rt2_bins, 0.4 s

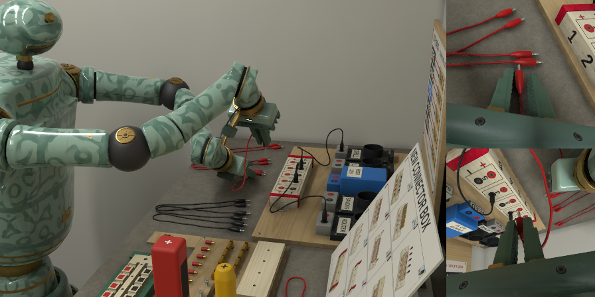R 666 57 170, 22 53 -82, -93 38 0, 9. L 616 203 17, 46 68 -58, 82 -57 -1, 20. Base. Camera 720 -1242 625, -11 93 -34, 99 11 -3

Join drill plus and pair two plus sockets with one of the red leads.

0 128 128 128 128 128 128 255 128 128 126 128 128 128 208 128 128 128
